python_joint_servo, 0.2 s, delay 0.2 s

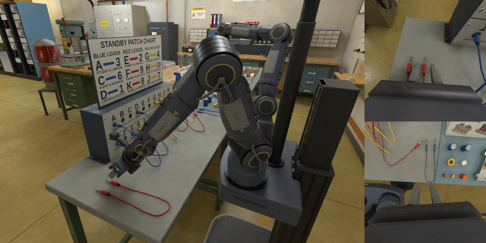R joints -19 -3 -35 82 -21 94 -27, 341 -420 311, 0 0 -100, 14 -99 0, 25. L joints 40 18 14 119 -19 -3 -16, 488 381 65, 67 2 -75, 3 -100 0, 26. Torso joints 524. Base. Camera 19 797 544, 39 -81 -43, -90 -44 1
right.servo_j([-0.335, -0.052, -0.606, 1.430, -0.367, 1.649, -0.465])
right.gripper.move(0.025)
left.servo_j([0.705, 0.318, 0.236, 2.077, -0.331, -0.050, -0.276])
left.gripper.move(0.026)
torso.move(0.524)
base.move(0.000, 0.000, 0.000)

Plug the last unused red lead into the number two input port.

left.servo_j([0.690, 0.339, 0.214, 2.075, -0.332, -0.072, -0.281])
